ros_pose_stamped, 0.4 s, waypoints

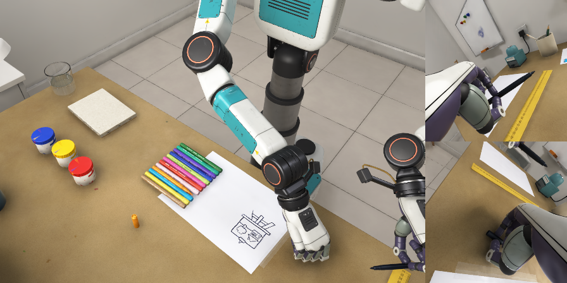R 413 316 -4, 0 0 -100, 34 94 0, 0, tips 17 36 104, 19 58 104, 7 36 86, -9 32 78, -18 32 70. L 389 495 102, 44 22 -87, -54 -71 -45, 0, tips 18 -38 104, 19 -55 103, 7 -33 70, -8 -29 64, -17 -31 57. Camera 838 384 739, -54 -43 -72, -64 77 1
right_pose: {position: {x: 0.4135, y: 0.3162, z: -0.0044}, orientation: {x: -0.171, y: -0.985, z: 0.000, w: 0.000}}
right_gripper: {position: 0.0000}
right_thumb: {thumb_x: 0.0174, thumb_y: 0.0357, thumb_z: 0.1041}
right_index: {index_x: 0.0190, index_y: 0.0578, index_z: 0.1035}
right_middle: {middle_x: 0.0065, middle_y: 0.0360, middle_z: 0.0865}
right_ring: {ring_x: -0.0087, ring_y: 0.0316, ring_z: 0.0781}
right_little: {little_x: -0.0181, little_y: 0.0323, little_z: 0.0703}
left_pose: {position: {x: 0.3886, y: 0.4950, z: 0.1023}, orientation: {x: -0.908, y: 0.334, z: -0.173, w: 0.186}}
left_gripper: {position: 0.0000}
left_thumb: {thumb_x: 0.0179, thumb_y: -0.0383, thumb_z: 0.1039}
left_index: {index_x: 0.0195, index_y: -0.0551, index_z: 0.1029}
left_middle: {middle_x: 0.0070, middle_y: -0.0327, middle_z: 0.0700}
left_ring: {ring_x: -0.0076, ring_y: -0.0289, ring_z: 0.0643}
left_little: {little_x: -0.0168, little_y: -0.0309, little_z: 0.0566}

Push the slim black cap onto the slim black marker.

right_pose: {position: {x: 0.4140, y: 0.3164, z: -0.0024}, orientation: {x: -0.171, y: -0.985, z: 0.000, w: 0.000}}
right_thumb: {thumb_x: 0.0195, thumb_y: 0.0534, thumb_z: 0.0919}
right_index: {index_x: 0.0231, index_y: 0.0409, index_z: 0.0908}
right_middle: {middle_x: 0.0065, middle_y: 0.0340, middle_z: 0.0823}
right_ring: {ring_x: -0.0087, ring_y: 0.0306, ring_z: 0.0741}
right_little: {little_x: -0.0171, little_y: 0.0313, little_z: 0.0663}
left_pose: {position: {x: 0.3887, y: 0.4951, z: 0.1023}, orientation: {x: -0.908, y: 0.334, z: -0.173, w: 0.186}}
left_gripper: {position: 0.0006}
left_thumb: {thumb_x: 0.0205, thumb_y: -0.0563, thumb_z: 0.0911}
left_index: {index_x: 0.0240, index_y: -0.0389, index_z: 0.0897}
left_middle: {middle_x: 0.0069, middle_y: -0.0327, middle_z: 0.0700}
left_ring: {ring_x: -0.0078, ring_y: -0.0291, ring_z: 0.0628}
left_little: {little_x: -0.0163, little_y: -0.0310, little_z: 0.0575}
